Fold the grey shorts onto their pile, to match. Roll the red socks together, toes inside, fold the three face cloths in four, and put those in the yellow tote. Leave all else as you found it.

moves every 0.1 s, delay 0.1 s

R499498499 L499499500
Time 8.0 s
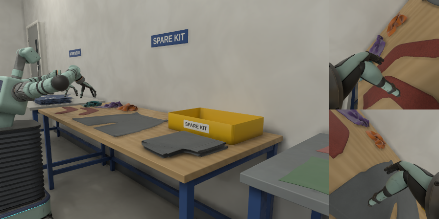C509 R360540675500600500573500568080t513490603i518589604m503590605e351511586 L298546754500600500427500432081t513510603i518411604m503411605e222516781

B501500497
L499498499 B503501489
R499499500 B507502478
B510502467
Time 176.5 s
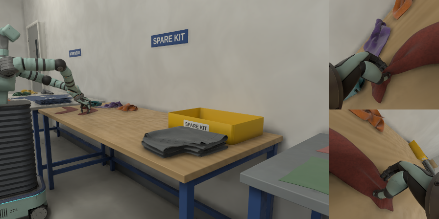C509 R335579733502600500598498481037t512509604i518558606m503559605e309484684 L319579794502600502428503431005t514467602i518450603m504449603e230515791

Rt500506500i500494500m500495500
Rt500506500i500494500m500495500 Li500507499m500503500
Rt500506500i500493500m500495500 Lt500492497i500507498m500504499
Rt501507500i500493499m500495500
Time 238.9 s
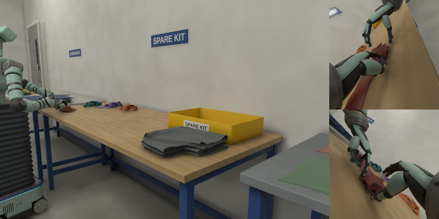C509 R284572745519574564521433571064t513501605i518578606m503578605e261550628 L264581761518598495406519527000t528435579i524408602m505467553e171524802

R502500507
R503500510499500500500
R503500513
R502500513499500501500 Li500500501
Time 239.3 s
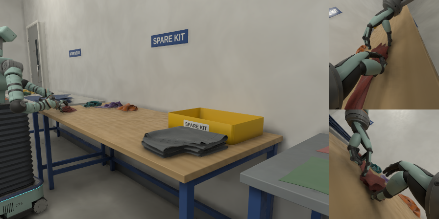C509 R285573747519573565520432570063t513502605i518578606m503578605e261552630 L264581761518598495406519527000t528435579i524408602m505467553e171524802

R502500511
R502499507499500500500
Rt500497500 Li500500499
Rt500497499 Li500498499
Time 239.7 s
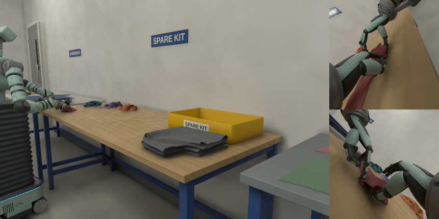C509 R286573752518575564521433572062t513502605i518578606m503578605e264553635 L264581761518598495406519527000t528435579i524408603m505467553e171524802

Li500499499
Rt499497499 Li499501500
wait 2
R499500500498500500500t500506500i500495500m500495500 Li500501500
R499501500496500501500t500512500i500490500m500489500
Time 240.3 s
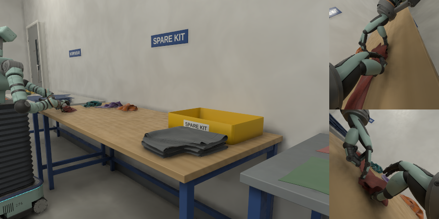C509 R287573752518575564521433572063t513502604i518578606m503578605e264553635 L264581761518598495406519527000t528435579i524408602m505467553e171524802

R499502501493500502500t500513501i500489500m500488500
R499502501490500503500t500512500i500489500m500488500
R500502500489500503500t500501500i500499500m500499500
R499501501489500503500t500508499i500495499m500497499
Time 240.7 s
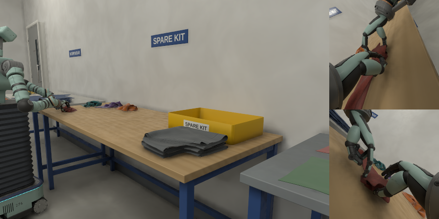C509 R286575752516581556523442578039t513514605i518566606m503565606e270551636 L264581761518598495406519527000t528435579i524408602m505467553e171524802

R499501501490500503500t500502500i500495500m500496500
R499502500490500503500t500503500
R499501500489500503500t500503500i500498500m500499500
R499501500489500503500t501513497i500492498m500496498
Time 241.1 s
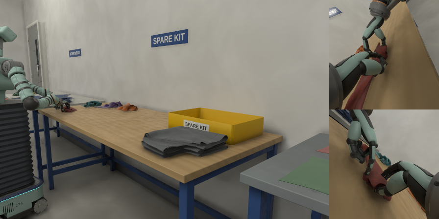C509 R287577752513589544525454585031t513518604i518562605m503562605e277548640 L264581761518598495406519527000t528435579i524408602m505467553e171524802

R499501500489500503500t500501500i500498500m500499500
R499500499490500503500t500507499i500493499m500496500
R498500499492499503500t499494502i500503501m500501501
R498500499494499502500t500495501
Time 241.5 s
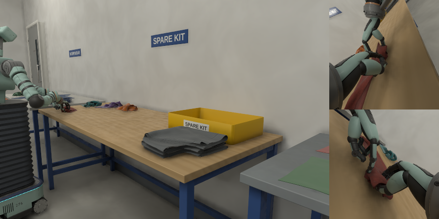C509 R286578752508596527527471592022t513523604i518557605m503559605e284545644 L264581761518598495406519527000t528435579i524408602m505467553e171524802

R499499500496500501500
Rt500496500i500502500 Li500499501
Rt500497500
Rt500497500
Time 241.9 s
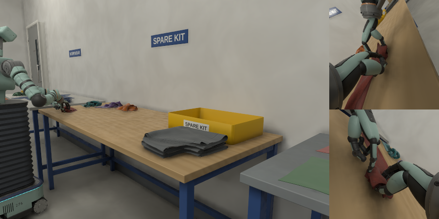C509 R286578751506597521527478594026t513521604i518560606m503560605e286544647 L264581761518598495406519527000t528435579i524408602m505467553e171524802

hold
Rt499497500i501500500 Li500500499
Rt500501500i500497500m500497500
R499499500497500501500t500503500i500495500m500495500 L498495500
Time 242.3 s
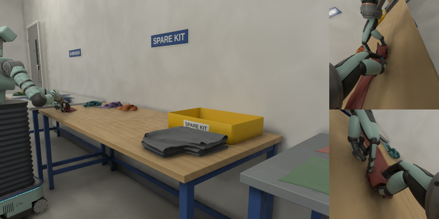C509 R286578751506598521527478594028t513520604i518561605m503560605e286544647 L264581761518598495406519527000t528435579i524408603m505467553e171524802

R499498501494500502500i500495500m500495500 L496491500
R500497502490500503500t500503501i500494500m500495500 L494489502
R500496503486500504500t500503501i500494500m500495500 L492488502
R500496503485500504500t500504500i500494500m500495500 L491489502
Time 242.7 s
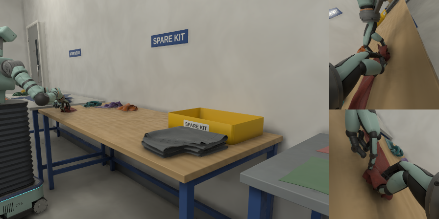C509 R286578752503599510528490596020t513522605i518555606m503555605e289542651 L263578762518598495406519527000t528435579i524407602m505467553e170523803

R500497503485500504500t500506500i500493500m500494500 L490492503
R500497504485500504500t500506500i500493500m500494500 L489494504
R501497505484500504500t499506500i500493500m500494500 L489495504
R501497505485500505500t499507499i500492499m500494499 L490496504
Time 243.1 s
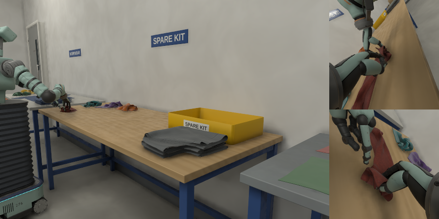C509 R287577753497599487527513595010t513526605i518549606m503549606e295539662 L259575764518598495406519527000t528435579i524407602m505467553e166521806

R500497505485500505500t500509499i500491498m500494499 L490496504
R500497505485500504500t500504499i500491497m500493499 L492496504
R501497505485500504500i499496499 L494497504
R501497505485500504500m500493499 L495497505
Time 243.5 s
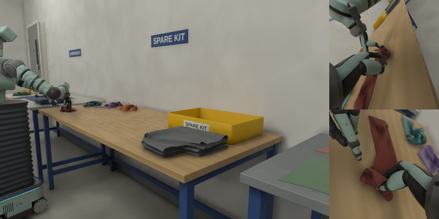C509 R287576754490593465526537589007t513524606i519544606m503545606e299534675 L255574766518598495406519527000t528435579i524407602m505467553e162520808

R500497505485500504500t500511498i499496499m500498499 L496496505
R501497505485500504500t500516496i499492497m501497497 L497496505
R501497505485500504500t501520494i499489496m501495497 L498497505
R501497505486500505500t501521494i499489496m501494497 L499497505
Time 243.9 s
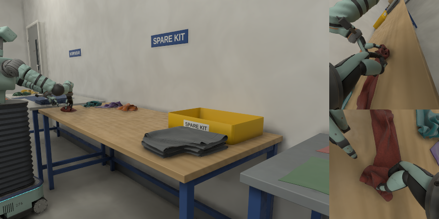C509 R288576756484581444523558578006t513525606i518544606m503544606e300529687 L254573768518598495406519527000t528435579i524407602m505467553e160518809

R500497505486500505500 L499497504
R500498504485500504500 L500496504
R500498504485500504500t501522493i498490496m500493497 L501496504
R501498504486500504500 L502496504
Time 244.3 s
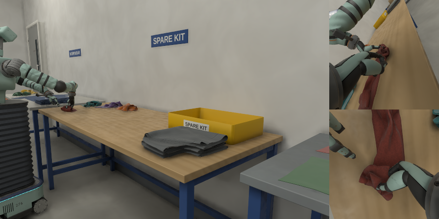C509 R288575757479565427518576563005t513525606i519542606m504544606e299524700 L254572770518598495406519527000t528435579i524407602m505467553e160516810

R501498504486500504500 L503496504
R500499503489500503500i498490496 L502496503
R500499502492500501500 L501497501
L501498500
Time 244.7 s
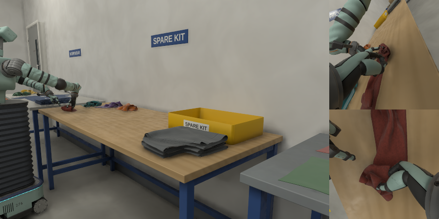C509 R288574759476549416513587547005t513525606i518543606m503543606e294520711 L256571772518598495406519527000t528435579i524407602m505467553e161514810

R499498499499499500500
hold
L499498499
R499498499 L498498498
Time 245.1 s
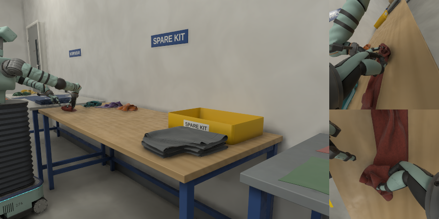C509 R288574759476547415513588545005t513525606i517543606m503543606e293519714 L256571772518598495406519527000t528435579i524407602m505467553e161514810

L496500492
L494501484
L494502476
L497504473
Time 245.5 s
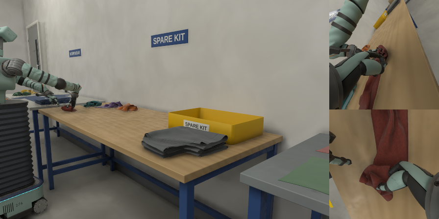C509 R288574759476547415513588545005t513525606i517543606m503543606e293519713 L255572769518598495406519527000t528435579i524407602m505467553e161516810

L505506475
L512506479
L515504483
L517503487e519503491
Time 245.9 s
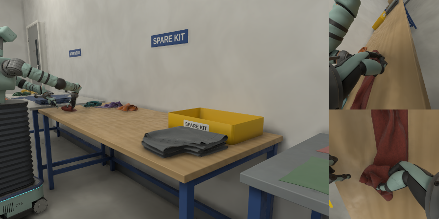C509 R288574759476547415513588545005t513525606i517543606m503543606e293519713 L258575758518598495406519527000t528435579i524407602m505467553e165524805

L517501494e518499494
L516500501e515496496
L512499508e509493500
L507498513e504491503
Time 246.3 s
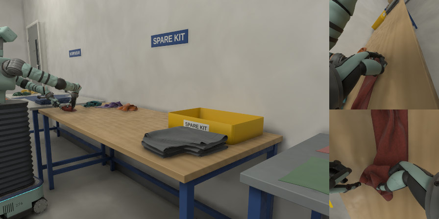C509 R289574759476547415513588545005t513525606i517543606m503543606e293519713 L265576757518598495406518527000t528435579i524407602m505467553e172524802

R499499499 L504498514e502491504
R499500499 L504498514
R499501499 L503500513
L503501511
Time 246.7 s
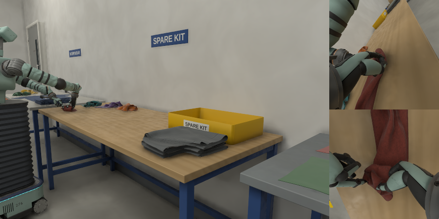C509 R289575759476547415513588545005t513525606i517543606m503543606e293519713 L268576763518598495406519527000t528435579i524407602m505467553e174520803

R499499499 L502504509
L501506507i499500500
L500506504
L499506501
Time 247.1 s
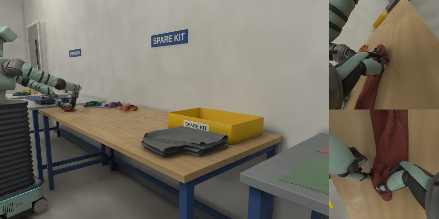C509 R289575759476547415513588545005t513525606i517543606m503543606e293520714 L269578766518598495406519527000t528435579i526408602m505467553e174519804

L499503500i498500500
Li497500500
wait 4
R499497499t500516495i500495498m501499498
R499496500t500505498i501506500m500508500 L500499500
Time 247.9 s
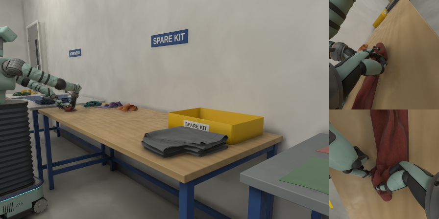C509 R289575759476547415513588545005t513525606i517543606m503543606e293520714 L269580767518598495406519527000t528435579i524408602m505467553e174520803

R500496500t499497498i501514500m500513499 L500500500
R500496500t499495499i500514500m500512500
R500496500t499494498i500510498m501510499 Li500499500
R500496500t500497500m501507500 L499499499
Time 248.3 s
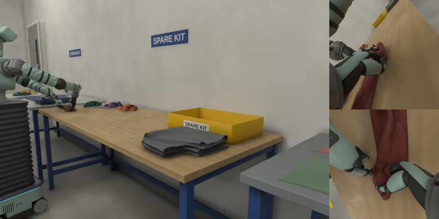C509 R289574759476547415513588545014t513525605i518552606m503552605e293519714 L269580767518598495406519527000t528435579i523408602m505467553e174520803

Rt500499500i500500499 Li501500500
Ri500499501
R499498499t500501500i500498501
hold
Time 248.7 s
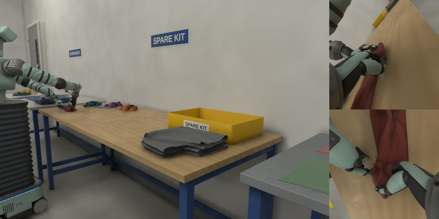C509 R289573760476547415513588545025t513521604i518558605m504558605e293518714 L269580767518598495406519527000t528435579i523408602m505467553e174520803

Rm499502501
hold
Rm499501501
hold
R499498500501500500500t500497500i500503500m500504500
R501495505504500499500t500491500i500509500m500510500
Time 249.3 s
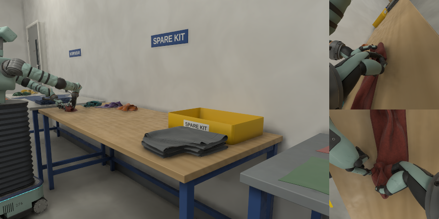C509 R289573760476547415513588545023t513522604i518557605m503559605e293518714 L269580767518598495406519527000t528435579i524408602m505467553e174520803

R504492510507500498500t500486500i500514500m500518499
R505488513511500497500t500483500i500517500m501524498
R505486514514501496500t500483500i500516500m501525497
R503486509515500495500
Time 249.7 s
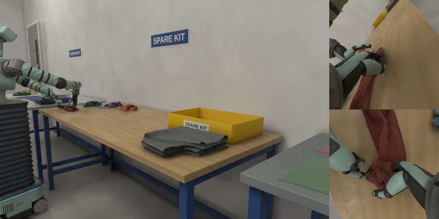C509 R291570765478559422516581556057t512507605i518573606m503579604e294518713 L269580767518598495406519527000t528435579i524408602m505467553e174520803

R501486501516500495500m500501501
R500487497516500495500m500493502
R500488496516500496500m500491502e509509475
R500489496516500496500e506511475
